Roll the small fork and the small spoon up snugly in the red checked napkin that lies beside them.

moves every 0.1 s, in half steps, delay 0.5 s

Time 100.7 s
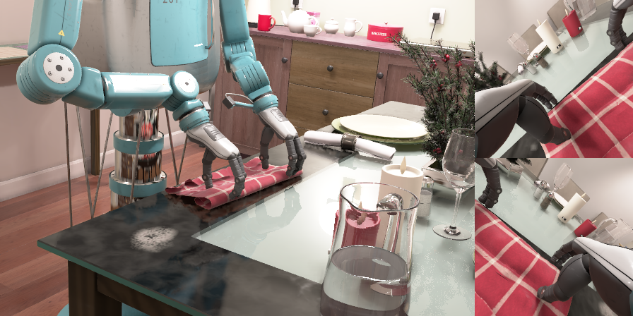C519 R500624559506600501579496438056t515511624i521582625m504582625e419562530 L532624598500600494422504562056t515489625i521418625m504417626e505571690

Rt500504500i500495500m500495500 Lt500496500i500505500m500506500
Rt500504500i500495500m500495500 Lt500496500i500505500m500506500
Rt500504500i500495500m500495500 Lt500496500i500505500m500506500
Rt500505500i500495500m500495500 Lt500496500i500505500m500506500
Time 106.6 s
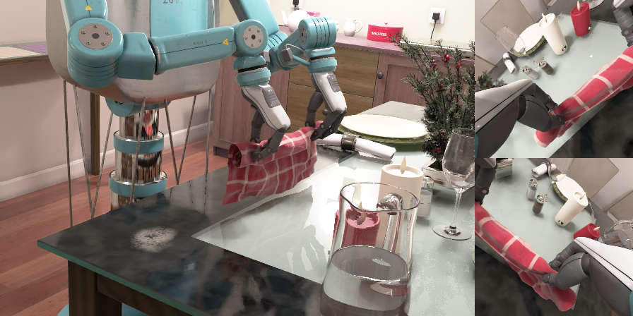C519 R518596544476594525574534442000t516536625i522550626m504547626e443549519 L550597584470594518426466558000t516464625i521449626m504452626e529564657

L500502500
L500502500
hold
hold
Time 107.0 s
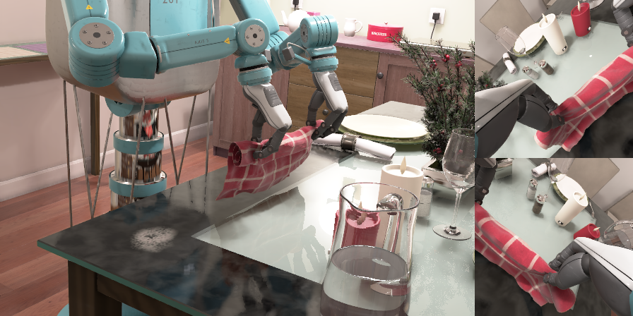C519 R518596544476594525574534442000t516536625i522550626m504547626e443549519 L550596584470594518426466558000t516464625i521449626m504452626e529564657

hold
hold
hold
hold
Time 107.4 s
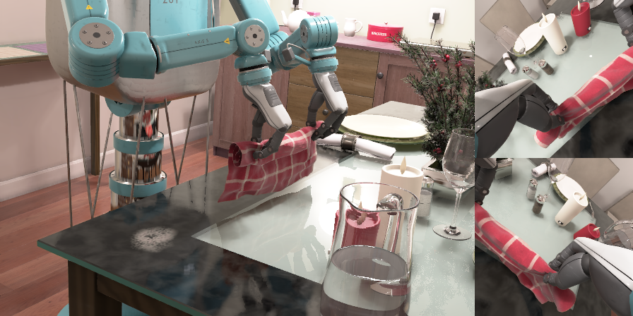C519 R518596544476594525574534442000t516536625i522550626m504547626e443549519 L550597584471594518426466558000t516464625i521449626m504452626e529564658

hold
hold
hold
hold
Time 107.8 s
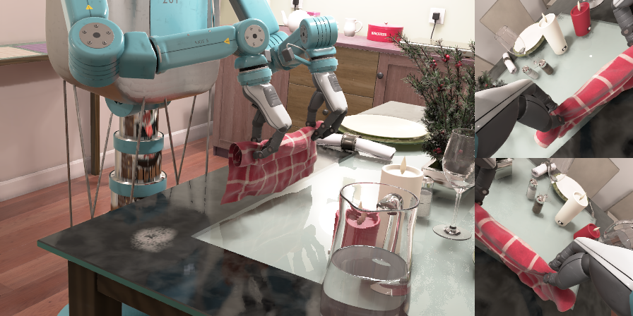C519 R518596544476594525574534442000t516536625i522550626m504547626e443549519 L550597584471594518426466558000t516464625i521449626m504452626e529564658

hold
hold
hold
hold
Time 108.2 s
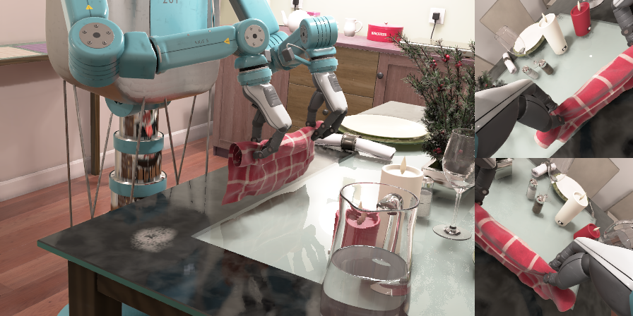C519 R518596544476594525574534442000t516536625i522550626m504547626e443549519 L550597584471594518426466558000t516464625i521449626m504452626e529564658

hold
hold
hold
R490500507 L491500508
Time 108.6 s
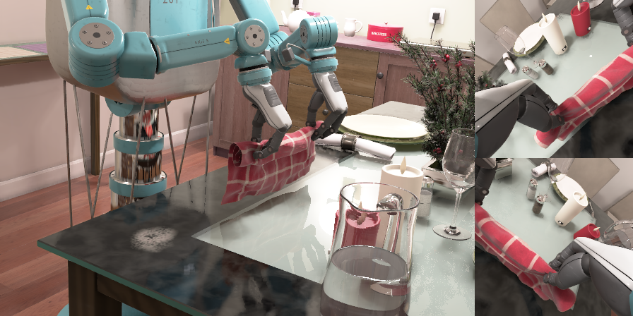C519 R518596544476594525574534442000t516536625i522550626m504547626e443549519 L550597584471594518426466558000t516464625i521449626m504452626e529564658

R480502515501500502500 L480502515501500502500
R474504520502500504500 L476504519
R474506520502500504500 L474504520502500504500
R472508521502500504500 L473504523
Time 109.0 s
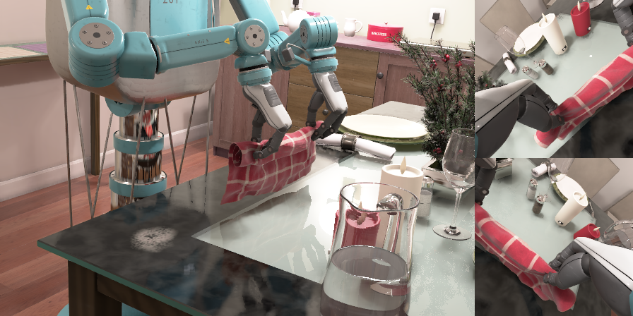C519 R518596544476594525574534442000t516536625i522550626m504547626e443549519 L550597584471594518426466558000t516464625i521449626m504452626e529564658

R469510524503500503500 L471508523503500503500
R465520526504500505500 L468520527504500505500
R464532528505500507500 L464532528505500507500
R464544528505500507500 L462542529505500507500
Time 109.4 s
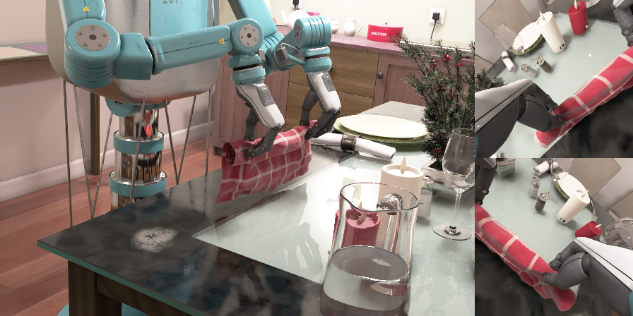C519 R513597548475593525573535442000t516536625i522550626m504547626e441550520 L545598588469593518427465558000t516464625i521449626m504452626e526566661

R464550528505500507500 L462550529505500507500
R465550526505500507500 L466550528505500507500
R469548524506500508500e484510509 L471548523508500508500
R474544522508500509500 L474546520508500509500
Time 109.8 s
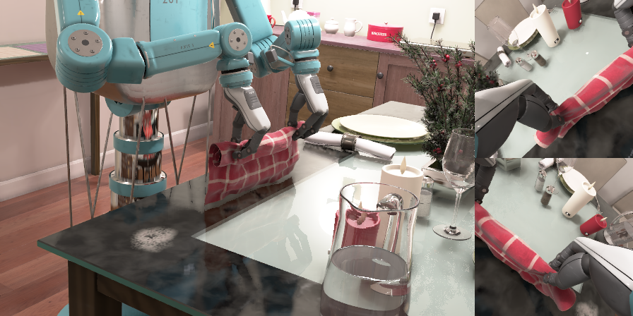C519 R506601553472592528572539443000t516536625i522550626m504547626e436553521 L538601593466592521428461557000t516464625i521449626m504452626e523568666

R476540519508500509500 L476542519508500509500
R477536518508500509500 L477536518507500510500
R478532516508500509500 L479530518507500510500
R484526513509500511500 L484526513509500511500
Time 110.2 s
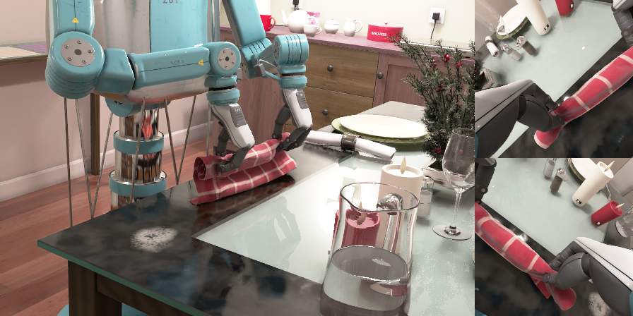C519 R499612559467589531570545445000t516536625i522550626m504547626e432557524 L531612599462589524430455555000t516464625i521449626m504452626e517571671

R489520509509500511500 L491520508510500513500
R498516501510500513500 L500514500510500513500
R506512493511500515500 L506512493511500515500
R514510487513500516500 L512510488513502516500
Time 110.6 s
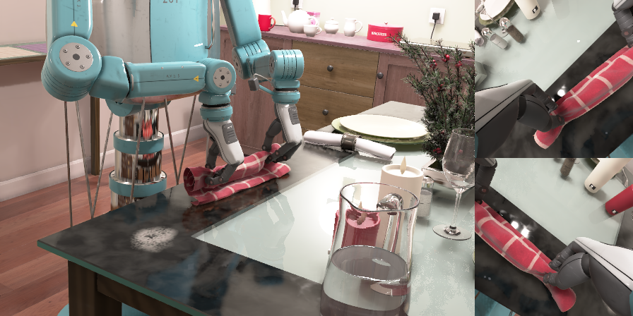C519 R494619563462585536567552447000t516536625i522550626m504547626e431558525 L526619603456585528433448553000t516464625i521449626m504452626e515571673

R518508486513500516500 L519508488513502516500e535486459
R517506488510500513500 L516506487510500513500e537484469
R512504493507500510500 L512504493508498509500e528486479
R505502496504500505500 L505502496
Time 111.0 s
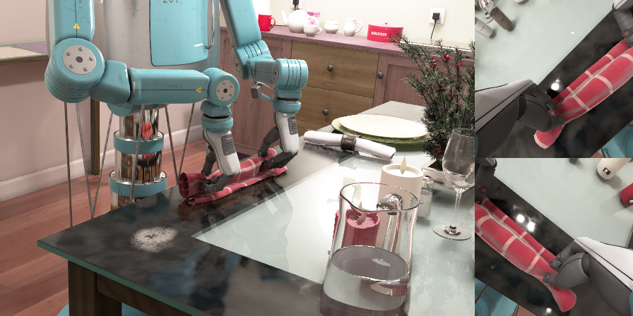C519 R493623564453577543561563452000t516536625i522550626m504547626e433559527 L525623604447577535439437548000t516464625i521449626m504453626e515571669

R501500497 L502500499t500489497
R499498498499500498500t500508497i499498499m500502499 L500498500497500499500t500493498i500502499m500499499
R498496501497500497500t500500499i499507500m500510500 L499496503497500497500t500501499i500493500m500490500
R496494502t499494499i499512500m500514500 L499494503t499506499i500487500m500488498
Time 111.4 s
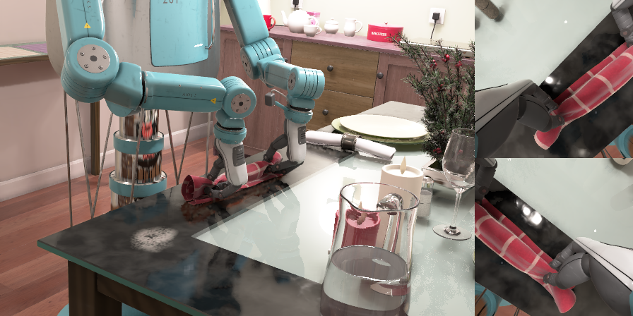C519 R496624562446569548554572457000t516536625i522550626m504547626e438559528 L527624602441569541446428543000t516464625i521449626m504452626e521569663

R498490501t500492499i499516500m500515500 L498490501t499508500i500485501m500485500
R500488500t500493500i500512499 L498488501i500491500
R500486500t500499500i500502500m500502500 L500486500t500501500i500499499m500497500
R504484498498500496500t500497500i500503500m500504500 L503484497498500496500t500504500i500497499m500495500
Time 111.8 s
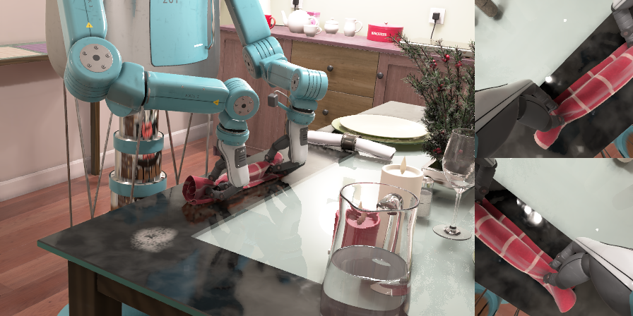C519 R496624562446569549554573457000t515536625i522550626m504549625e439558528 L528624602440569541446427543000t516464625i521449626m504451626e522568662

R507480495495500493500t500492500i500507500m500508500 L506480493495500493500t500508500i500493500m500492500
R511476491491500489500 L509476492491500489500t500508500i500492500
R513474490487500486500 L514476492487500486500
R511476491486500482500 L512476493486500482500
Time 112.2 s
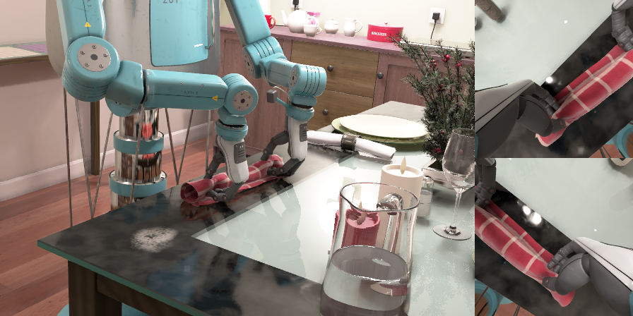C519 R495621562446569548554572457020t515530624i521565625m504564625e439558527 L527621602441569541446428543020t515471625i521436626m504436625e522568663

R508480494485500480500 L508478494485500480500
R499482498484500478500 L502482499484500478500
R493484503482500477500 L496486506483500477500
R486486508479500476500 L492486512481500476500
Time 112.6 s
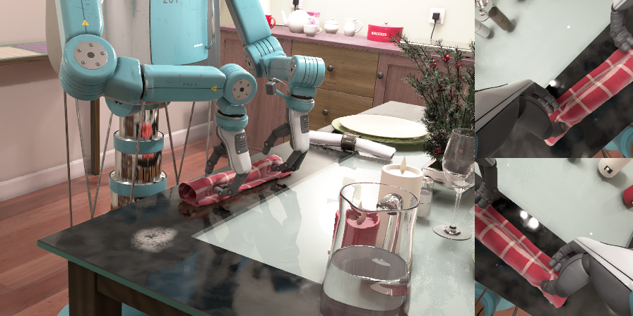C519 R498617560452576544560565453034t515523624i521571625m504572625e437557526 L530617600446576536440435547034t515478624i521429625m504428625e523568665

R482488510479498476500e466500493 L490488517480500474500
R476488510477498473500e461500495 L486490523479500472500
R473490514476500469500e455506502 L482490529476500469500
R466492517473500468500 L477492534475502467500
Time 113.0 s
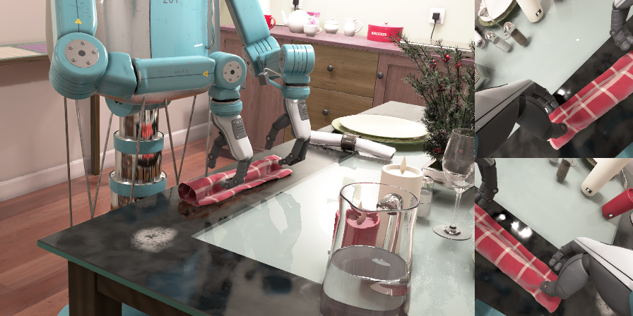C519 R499613559463586535567551447035t515522624i521572625m504572625e434557524 L531613599457586528432449553035t515478624i521428625m504428625e522569669

R464494518474500470500 L477494534476502469500
R477496512484500478500 L485496522484500478500
R493500503494500492500
hold
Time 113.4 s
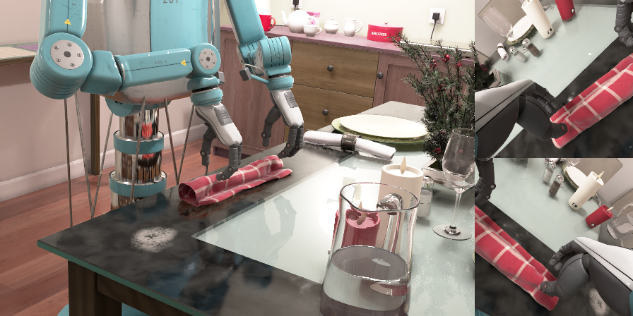C519 R495611561483597518576524440035t515522624i521572625m504572625e424557523 L529611604479597512424476560035t515478624i521428625m504428625e516569685

hold
hold
hold
L500500500
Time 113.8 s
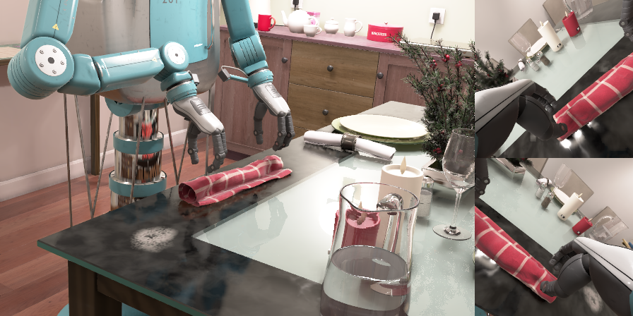C519 R490610563499600506578505438035t515522624i521572625m504572625e417559525 L526610608494600500422496562035t515478624i521428625m504428625e511568696

hold
hold
R493510514491500489500t500503500i500498500m500498500 L482510503491500489500t500497500i500502500m500503500
R485520526482500479500t500505500i500496500m500495500 L467520505482500479500t500495500i500504500m500505500
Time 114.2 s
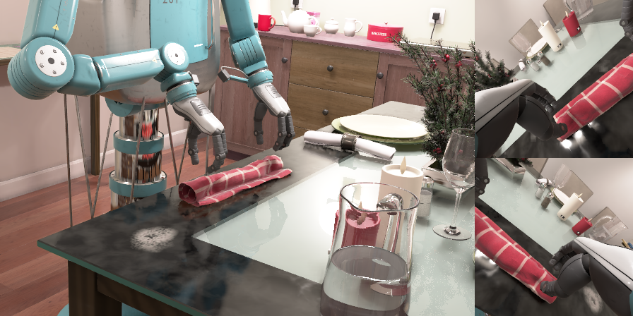C519 R490610563498600506578505438035t515522624i521572625m504572625e417559525 L526610608494600501422495562035t515478624i521428625m504428625e511568696

R482526529482500479500i500496500 L464526507482500479500t500495500i500504500m500505500
R487526521488500483500t500504500i500496500m500495500 L474526505487500484500t500496500i500504500m500504500
R495530509494500492500t500502500i500499500m500499500 L487530501i500501500m500501500
R499534503t500506499i500497499m500499499e501504506 L496534500t500494499i500504499m500502499
R500536500t500499500i500501500m500500501e503502503 L500536500t500499500i500501500m500501500
R500534500t500502500i500498500m500498500e502502504 L500534500t500496499i500503499m500502499
